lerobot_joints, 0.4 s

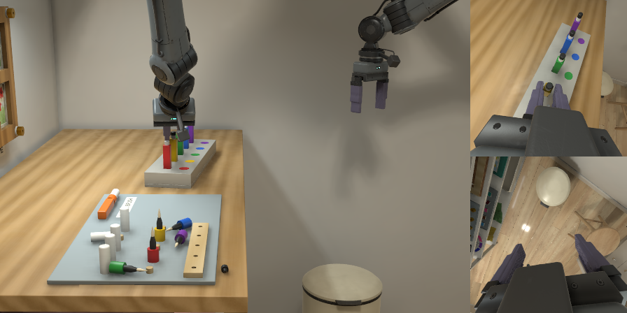R joints -58 12 -4 122 -8 -64 29, 80 -250 140, 0 0 -100, -17 -99 0, 94. L joints 13 58 -82 92 13 -3 45, 334 247 104, 52 -48 -71, -67 -74 0, 20. Torso joints 696. Base. Camera -761 1309 437, 63 -74 -25, -76 -65 0
{"right_j1.pos": -57.6, "right_j2.pos": 12.1, "right_j3.pos": -3.5, "right_j4.pos": 122.3, "right_j5.pos": -8.1, "right_j6.pos": -63.5, "right_j7.pos": 29.2, "right_grip.pos": 100, "left_j1.pos": 13.2, "left_j2.pos": 58.1, "left_j3.pos": -82.4, "left_j4.pos": 91.9, "left_j5.pos": 12.7, "left_j6.pos": -2.9, "left_j7.pos": 45.0, "left_grip.pos": 22, "t1.pos": 696.3, "forward.pos": 0.0, "left.pos": 0.0, "turn_left.pos": 0.0}

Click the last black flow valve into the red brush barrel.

{"right_j1.pos": -57.6, "right_j2.pos": 12.1, "right_j3.pos": -3.6, "right_j4.pos": 122.2, "right_j5.pos": -8.0, "right_j6.pos": -63.5, "right_j7.pos": 29.1, "right_grip.pos": 100, "left_j1.pos": 14.0, "left_j2.pos": 59.1, "left_j3.pos": -83.1, "left_j4.pos": 93.4, "left_j5.pos": 12.8, "left_j6.pos": -3.7, "left_j7.pos": 45.3, "left_grip.pos": 25, "t1.pos": 696.6, "forward.pos": 0.0, "left.pos": 0.0, "turn_left.pos": 0.0}
